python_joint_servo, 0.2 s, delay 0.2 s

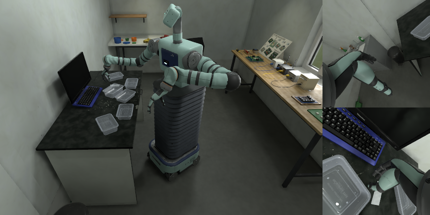R joints 5 46 21 92 71 -114 77, 368 -561 106, -20 27 -94, 56 -76 -34, 22, tips 12 22 104, 18 57 106, 3 56 105. L joints 38 91 -26 134 89 -84 83, 419 300 303, 0 0 -100, -100 0 0, 81, tips 13 10 103, 18 -89 104, 3 -90 105. Torso joints 281. Base. Camera 890 975 881, -49 -66 -57, -80 60 0
right.servo_j([0.082, 0.804, 0.374, 1.608, 1.238, -1.990, 1.344])
right.gripper.move(0.022)
right.move_thumb(0.012, 0.022, 0.104)
right.move_index(0.018, 0.057, 0.106)
right.move_middle(0.003, 0.056, 0.105)
left.servo_j([0.661, 1.580, -0.453, 2.332, 1.553, -1.463, 1.454])
left.gripper.move(0.081)
left.move_thumb(0.013, 0.010, 0.103)
left.move_index(0.018, -0.089, 0.104)
left.move_middle(0.003, -0.090, 0.105)
torso.move(0.281)
base.move(0.000, 0.000, 0.000)

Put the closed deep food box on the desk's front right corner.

right.servo_j([0.249, 0.830, 0.334, 1.329, 1.423, -2.150, 1.433])
right.move_thumb(0.012, 0.022, 0.105)
right.move_middle(0.003, 0.057, 0.105)
left.servo_j([0.661, 1.581, -0.453, 2.333, 1.553, -1.463, 1.455])
left.move_middle(0.003, -0.089, 0.105)
